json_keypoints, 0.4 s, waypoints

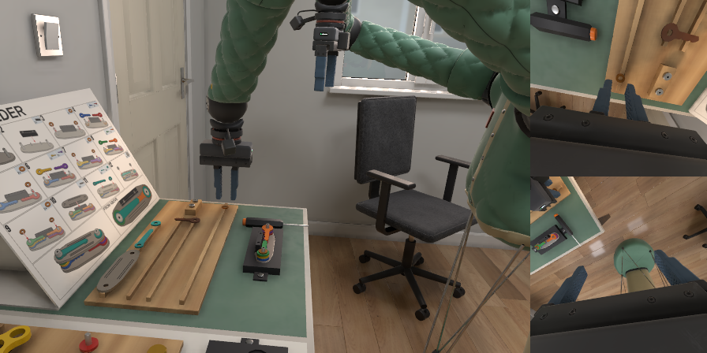R 537 83 1114, 0 0 -100, 0 -100 0, 110. L 709 251 867, 0 0 -100, 97 26 0, 23. Base. Camera 359 993 1190, 31 -89 -32, -94 -34 4
{"right": {"points": [537.2, 83.7, 1234.3, 537.0, 148.5, 1114.2, 537.0, 18.5, 1114.4]}, "left": {"points": [709.2, 251.3, 987.3, 729.6, 256.7, 867.3, 688.3, 245.6, 867.4]}, "base": [0.0, 0.0, 0.000]}

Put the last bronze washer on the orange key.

{"right": {"points": [537.2, 84.4, 1234.2, 537.0, 149.0, 1114.0, 536.9, 19.0, 1114.5]}, "left": {"points": [708.5, 258.3, 980.3, 729.1, 263.9, 860.3, 687.8, 252.8, 860.3]}}
